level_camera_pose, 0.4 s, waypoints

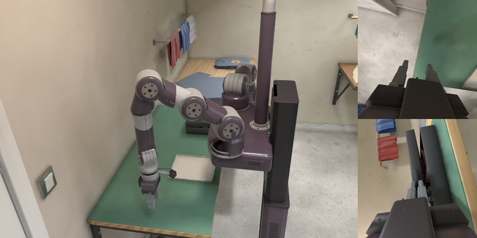R 248 952 1869, -68 3 73, 4 100 -1, 8. L -152 880 969, 1 100 0, 21 0 98, 48. Base. Camera 1040, -3 47 88, 100 6 0
R562738717432503573504600499008 L462720492501600500521500598048 B500500500

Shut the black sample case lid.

R562740717432500573500600500007
